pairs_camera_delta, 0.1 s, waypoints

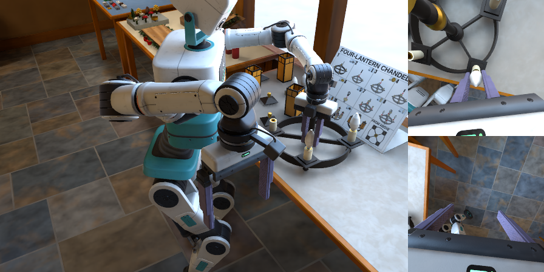R 68 143 745, 5 81 59, -84 35 -41, 128. L 372 16 1283, 5 81 59, 77 34 -53, 33. Base. Camera 1701, -5 -81 -59

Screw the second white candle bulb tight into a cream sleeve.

R: position x=+1 y=+0 z=-1 rotation rx=-0.4 ry=-0.3 rz=-0.2 | L: position x=+0 y=+1 z=-2 rotation rx=+1.9 ry=+30.0 rz=+21.7 grip=-33 | base forward=+0 left=+0 turn_left=+0.0
